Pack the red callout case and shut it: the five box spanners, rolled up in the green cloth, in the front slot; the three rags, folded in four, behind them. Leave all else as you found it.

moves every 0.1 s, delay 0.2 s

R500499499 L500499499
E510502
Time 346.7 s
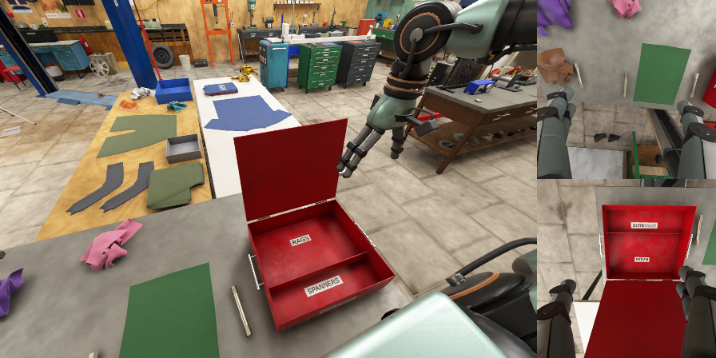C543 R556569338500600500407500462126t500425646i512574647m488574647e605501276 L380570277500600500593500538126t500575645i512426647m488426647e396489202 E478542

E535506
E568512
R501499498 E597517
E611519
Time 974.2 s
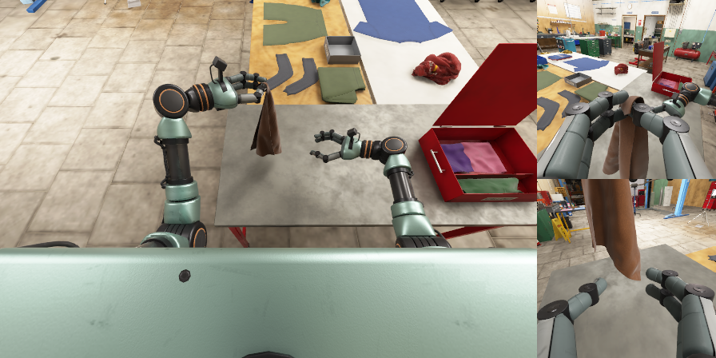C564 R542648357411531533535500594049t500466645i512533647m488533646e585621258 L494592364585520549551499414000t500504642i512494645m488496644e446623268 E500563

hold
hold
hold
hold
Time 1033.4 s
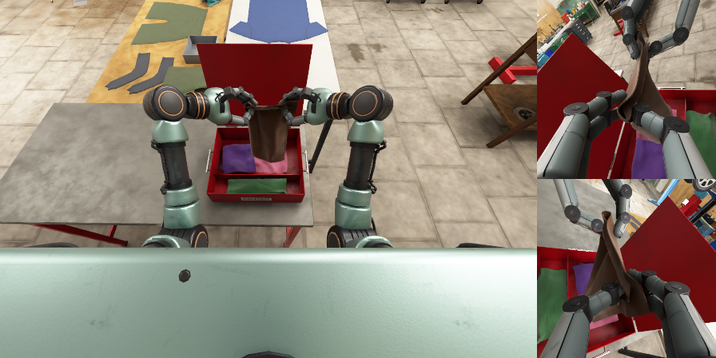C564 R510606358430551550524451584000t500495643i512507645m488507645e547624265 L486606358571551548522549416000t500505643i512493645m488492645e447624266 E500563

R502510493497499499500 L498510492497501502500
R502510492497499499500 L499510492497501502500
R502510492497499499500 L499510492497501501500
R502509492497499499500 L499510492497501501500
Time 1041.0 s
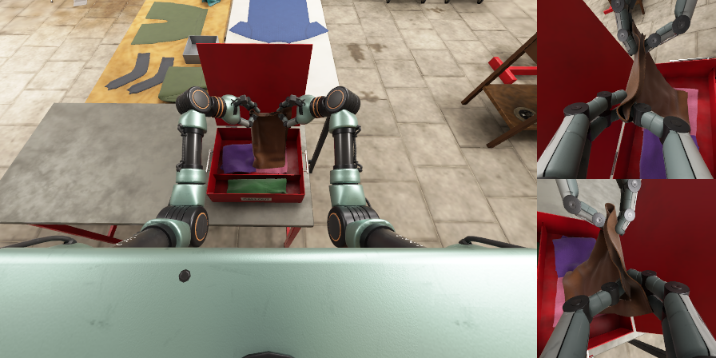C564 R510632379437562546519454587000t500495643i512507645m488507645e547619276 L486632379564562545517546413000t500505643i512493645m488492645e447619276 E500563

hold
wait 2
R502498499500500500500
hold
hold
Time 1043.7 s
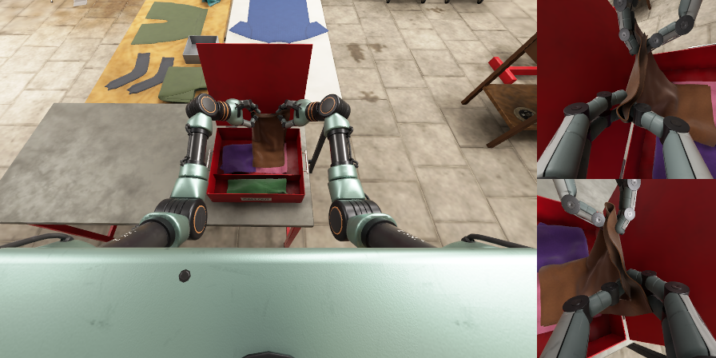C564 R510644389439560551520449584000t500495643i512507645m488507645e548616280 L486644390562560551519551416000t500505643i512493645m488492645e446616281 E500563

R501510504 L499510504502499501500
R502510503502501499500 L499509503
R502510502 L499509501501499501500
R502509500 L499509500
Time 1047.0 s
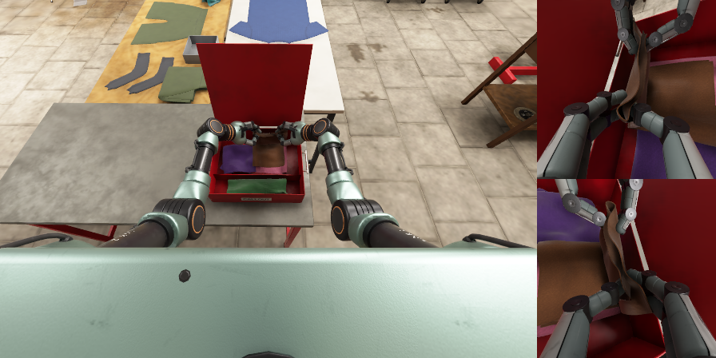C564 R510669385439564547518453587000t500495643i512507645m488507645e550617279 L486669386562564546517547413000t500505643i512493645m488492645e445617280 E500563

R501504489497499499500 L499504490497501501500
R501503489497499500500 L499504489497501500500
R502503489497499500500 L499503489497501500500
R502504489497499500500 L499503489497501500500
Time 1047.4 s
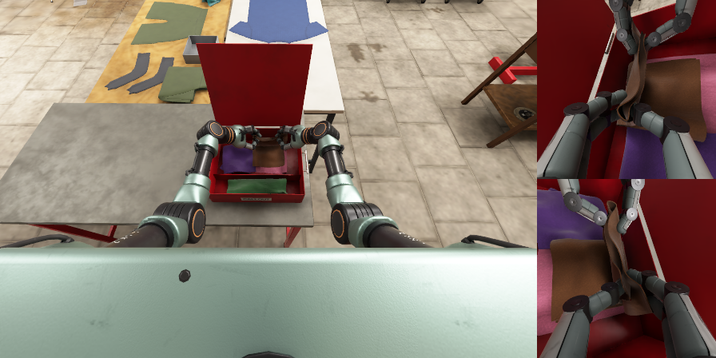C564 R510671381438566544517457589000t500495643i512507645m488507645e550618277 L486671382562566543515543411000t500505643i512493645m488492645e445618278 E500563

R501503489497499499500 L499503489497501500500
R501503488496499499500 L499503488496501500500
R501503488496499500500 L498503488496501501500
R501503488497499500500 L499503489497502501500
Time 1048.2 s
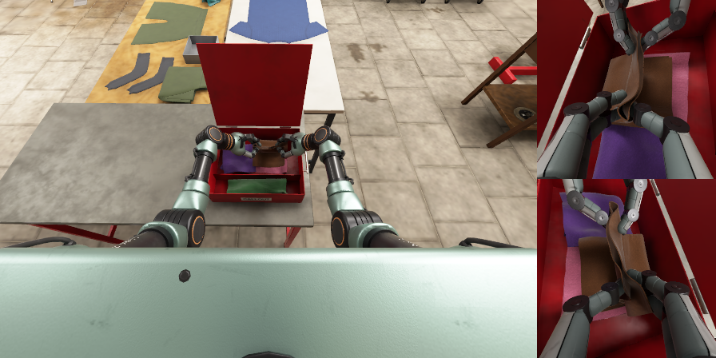C564 R510675373437570535514466593000t500495643i512507645m488507645e550620273 L486675373563570534512535407000t500505643i512493645m488492645e445620274 E500563

R501504489497499500500 L499503489496501500500
R501503489497499500500 L499503489497501500500
R502503490497499500500 L499503490497501501500
R501503490497499500500 L499502491497501501500
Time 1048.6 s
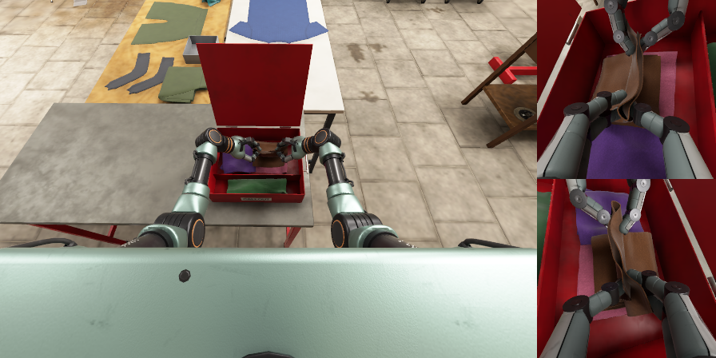C564 R510677368437571531512470595000t500495643i512507645m488507645e550621272 L486677369564571529511530405000t500505643i512493645m488492645e445621273 E500563

R501502491497499500500 L499502492497501500500
R501501493498499499500 L499502493498501500500
R501501495498499499500 L499501494499501500500
hold
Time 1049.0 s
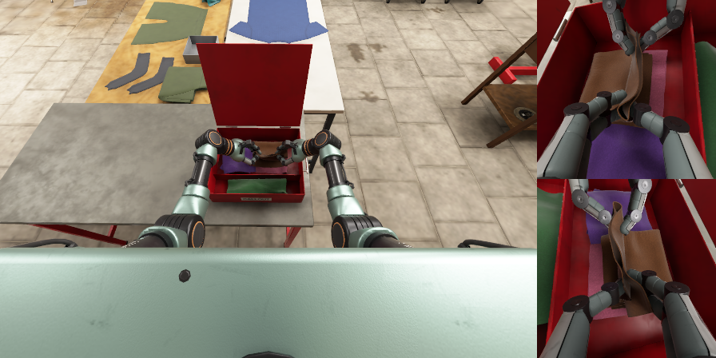C564 R510678365437573527511474596000t500495643i512507645m488507645e550622271 L486678365564573526509526404000t500505643i512493645m488492645e445622272 E500563

hold
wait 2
R501500500501500500500 L499499501
R501501501 L499500502
R501501503501500500500 L499501503501499500500
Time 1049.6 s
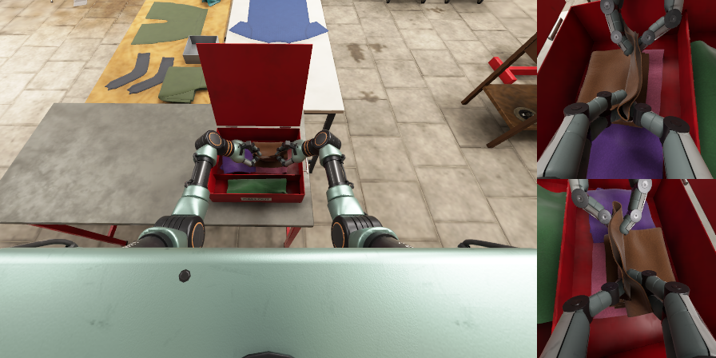C564 R510678365437573526510474596000t500495643i512507645m488507645e550622271 L486678365564573525509526404000t500505643i512493645m488492645e445622272 E500563

R502501504502501500500 L499502504502499500500
R502502504 L499502504
R501502504 L499501504502500500500
R501500503501500500500 L499500503
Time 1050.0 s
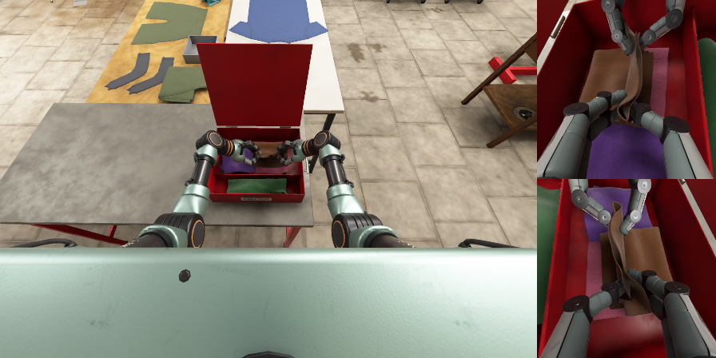C564 R510680367437572528511473596000t500495643i512507645m488507645e550621272 L486680367564572527509527404000t500505643i512493645m488492645e445621273 E500563

R501500501 L499500502
hold
hold
hold
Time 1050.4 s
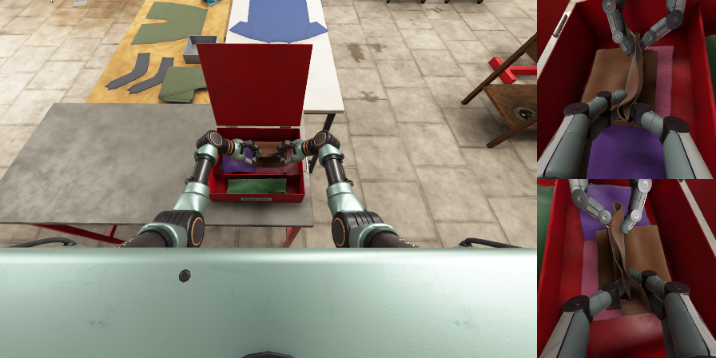C564 R510680368437572528511472595000t500495643i512507645m488507645e550620273 L486680368564572528509528405000t500505643i512493645m488492645e444620274 E500563

Rt500516491i500486494m500486494 L499499498t500484491i500515493m500514493
R501499497t500506496i500494497m500494497 L499499497t500494497i500507497m500507497
R501499496t500495502i500503501m500503501 L499499496t500505501i500498500m500498500
R502499496t500490503i500507502m500507502 L499499495t500510503i500493501m500494501
R502498496t500488503i500509502m500510502 L498498495t500513503i500490501m500491501
R502498495t500492502i500506501m500506501 L498498496t500509502i500493501m500494501
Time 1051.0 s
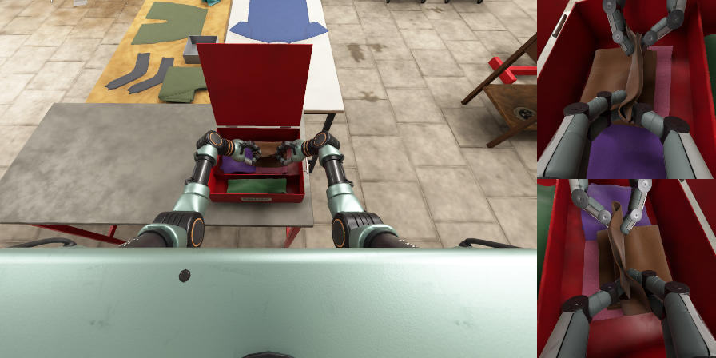C564 R510680367437572528511472595000t500492644i512509646m488509645e550621272 L486680367564572528509528405000t500507643i512492646m488491645e444621273 E500563

R503498496t500494500i500506500m500506500 L497498496t500507500i500494500m500494500
R504499496t500497500i500503500m500503500 L496498496m500496500
R505499496t500495500i500505500m500505500 L495499496t500504500i500495500m500495500
R506499495t500497500 L495499496t500504500i500496500m500495500
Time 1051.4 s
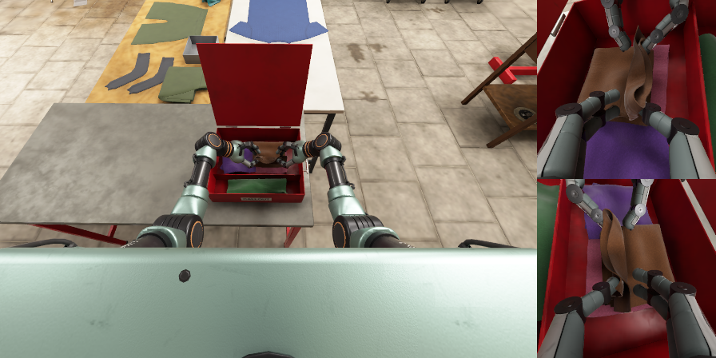C564 R511680366437572529511472595018t500481646i512517647m488517647e551622271 L484680366564572528509528405019t500519646i512483646m488483646e444622271 E500563

R507498496501500500500t500495500i500505500m500505500 L494498496t500505500i500495500m500495500
R507498496 L493498496t500503500
R508497496 L492497496
R509495497 L490496496
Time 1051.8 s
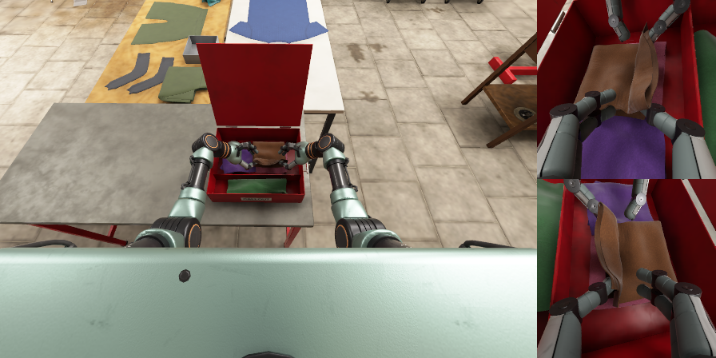C564 R514680364437572529511471595028t500476646i512522647m488522647e553623269 L482680365564572528509528405029t500524645i512478646m488477646e442623270 E500563

R512493496 L488493496
R513491495 L487491496
R512489495 L488489496
R511488496 L489488495
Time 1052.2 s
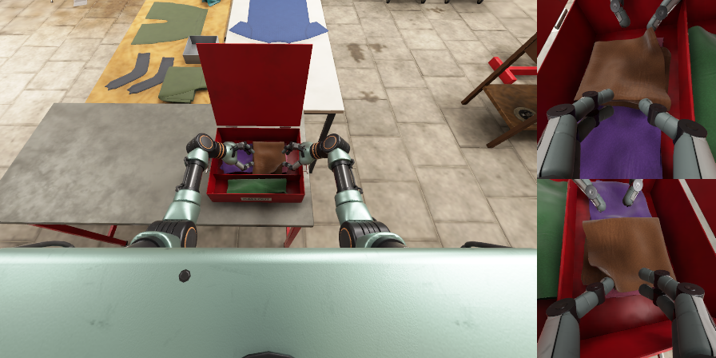C564 R518678363437572529511471595031t500475646i512523647m488523647e556624267 L477678364564572528510528405031t500525645i512476646m488476646e438623268 E500563

R509487496 L491487496
R509485496 L491485496
R509484497 L492484497
R508483497 L493483497
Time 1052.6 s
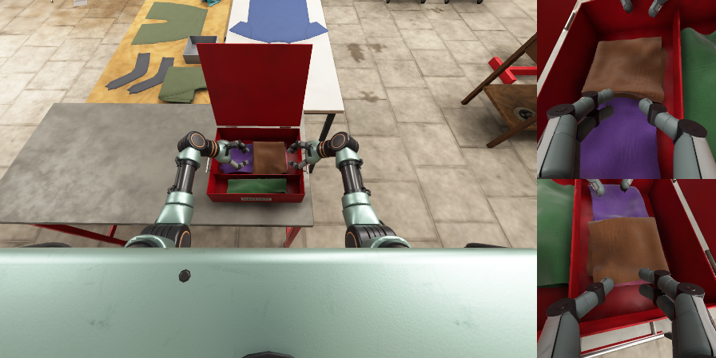C564 R523673362437572529511471595031t500475646i512523647m488524647e559625265 L472673362564572528510528405031t500525645i512476646m488476646e435624266 E500563

R506482497 L493481497
R505481497 L494481497
R504481498 L496481497
R502483498 L498484498
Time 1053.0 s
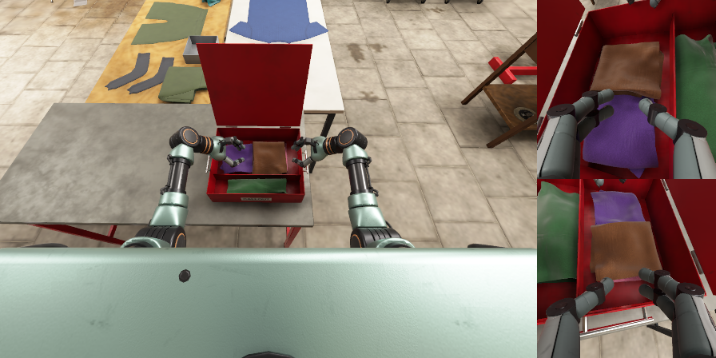C564 R526665361437572529511471595031t500475646i512523647m488524647e562625264 L469665361564572528510528405031t500525645i512476646m488476646e432624265 E500563

R501486498 L499487498
R501490499 L500490499
L500494499
R500498499
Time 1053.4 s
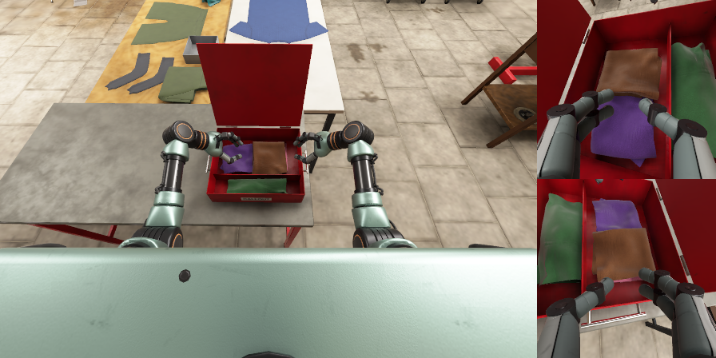C564 R527659360437572529511471595031t500475646i512523647m488524647e563625264 L468659361564572528510528405031t500525645i512476646m488476646e432624265 E500563

hold
hold
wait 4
R506492502499501502500t500498500i500503500m500502500 L493495496502500502500
R514484507499502503500 L485490493505501504500
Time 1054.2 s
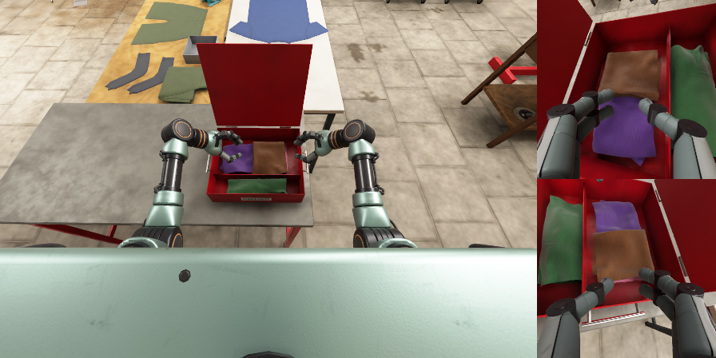C564 R527658360437572529511471595031t500475646i512523647m488524647e563625264 L468658361564572528509528405031t500525645i512476646m488476646e432624265 E500563

R522476513499503505500m500502500 L477485489507502506500
R526471517498505507500 L471482486509503507500
R527469520498505508500 L469484484510503507500
R524469521498505508500 L468487483511502508500
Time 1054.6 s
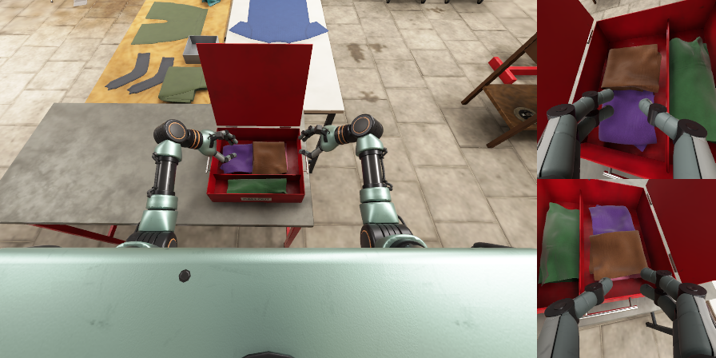C564 R534651365434569530516474595035t500473646i512526647m488525647e571621269 L461654358559574532505536407031t500525645i512476646m488476646e424625259 E500563

R521469522498505508500 L468491482512501508500
R517470522499505508500 L469494482513501508500
R513469523499505508500 L468495480513500508500
R508470524498505508500 L468495479514500508500
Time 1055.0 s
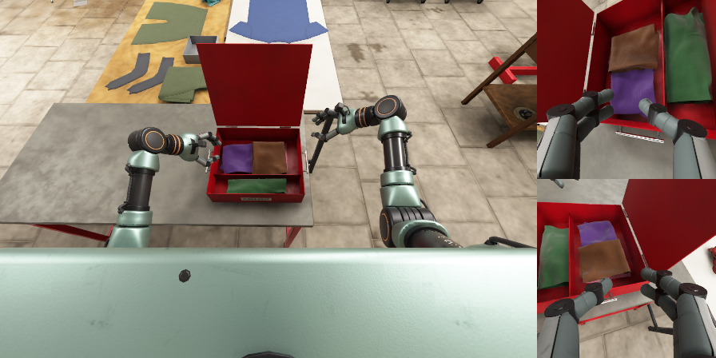C564 R544638374428561533526480594036t500473646i512526647m488526647e580614278 L447649351551574544498552415031t500525645i512476646m488476646e408623246 E500563

R504470525498505508500 L469496478514500508500
R500471525498505508500 L469497477514499508500
R498471526498505508500 L469497476514499508500
R498472527499504508500 L470497476513499508500
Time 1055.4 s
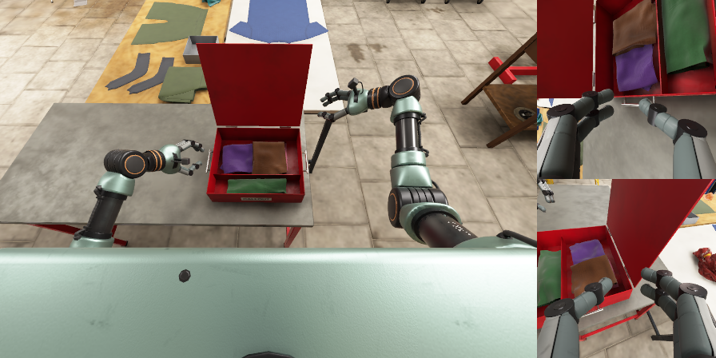C564 R547625386424553537535486593036t500473646i512526647m488526647e581607288 L433647343542569558490567427031t500525645i512476646m488476646e387611229 E500563

R499479521499503506500 L477497482510499506500
R499486515499503504500 L485498488507499505500
R500489512499503503500 L489498490506499504500
R500489511500502503500 L488498489506499504500
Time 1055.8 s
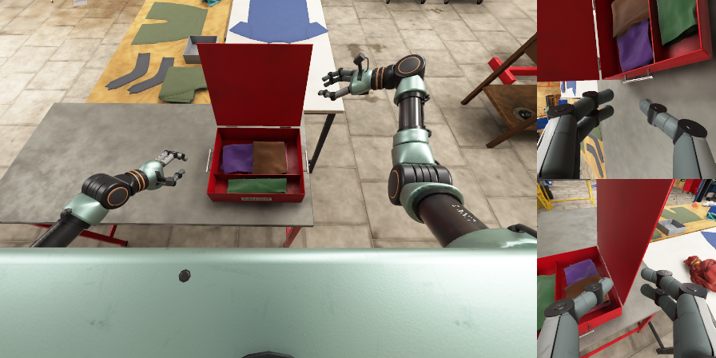C564 R546615396421546539541493591036t500473646i512526647m488526647e580599296 L422647335535563570484577439031t500525645i512476646m488476646e371590222 E500563

R500489510500502502500 L489498489505499503500
R499490509500502502500 L490499490504499503500
R499492507500501502500 L492498492504500502500
R500493506500501502500 L494498493503500502500
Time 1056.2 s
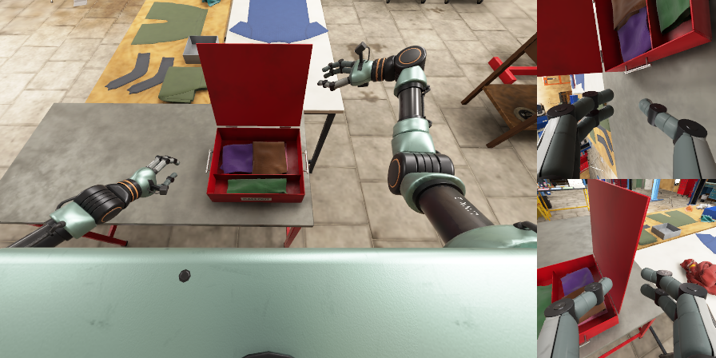C564 R546611402420543542544495590036t500473646i512526647m488526647e578595300 L416647331531559575480581445031t500525645i512476646m488476646e364577224 E500563

R501494505 L493499493503499502500
R500493505499501501500 L494498493503499502500
R500493505499501502500 L493499492503499502500
R500493506500501502500 L493498493503499502500
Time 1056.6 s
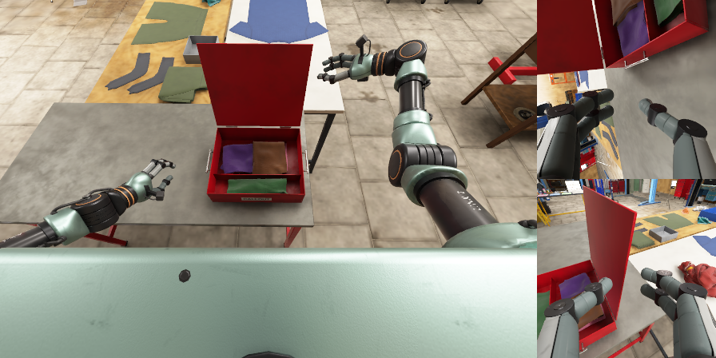C564 R546608405420542542545496589036t500473646i512526647m488526647e578591302 L413647328529556578478583448031t500525645i512476646m488476646e360568228 E500563

R499494507500501502500 L493497492504499502500e494472529
R499491509499502502500 L494497491506499502500e496477527
R499492508499502502500 L495498492507499502500e499489516
R500495503 L497498495e500497505
